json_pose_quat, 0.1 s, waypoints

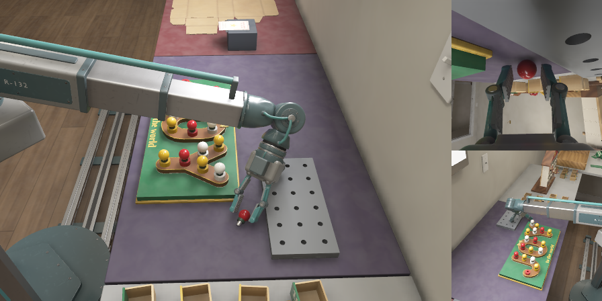R 349 -588 785, -70 -9 -71, 13 -99 0, 39. Base. Camera -62 -899 1457, 54 49 -69, 67 -74 0
{"arm": {"position": [0.349, -0.588, 0.785], "rotation": [0.024, 0.922, 0.061, -0.382], "gripper": 0.039}, "base": [0.000, 0.000, 0.000]}

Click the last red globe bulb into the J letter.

{"arm": {"position": [0.347, -0.588, 0.782], "rotation": [0.024, 0.923, 0.062, -0.380]}}
